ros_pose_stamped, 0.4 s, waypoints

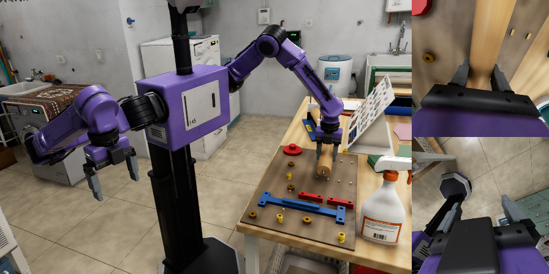R 260 -460 270, 0 0 -100, 0 -100 0, 94. L 491 317 65, 0 0 -100, 95 30 0, 49. Base. Camera 864 -729 661, -64 64 -42, 73 68 -9
right_pose: {position: {x: 0.2605, y: -0.4596, z: 0.2698}, orientation: {x: 1.000, y: 0.000, z: -0.001, w: 0.000}}
right_gripper: {position: 0.0940}
left_pose: {position: {x: 0.4913, y: 0.3174, z: 0.0653}, orientation: {x: -0.591, y: -0.806, z: 0.002, w: 0.001}}
left_gripper: {position: 0.0488}
base: {forward: 0.0000, left: 0.0000, turn_left: 0.000}

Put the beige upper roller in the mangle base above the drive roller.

right_pose: {position: {x: 0.2591, y: -0.4602, z: 0.2698}, orientation: {x: 1.000, y: 0.000, z: 0.000, w: 0.000}}
left_pose: {position: {x: 0.4654, y: 0.3692, z: 0.1878}, orientation: {x: -0.558, y: -0.830, z: 0.000, w: 0.000}}
left_gripper: {position: 0.0396}
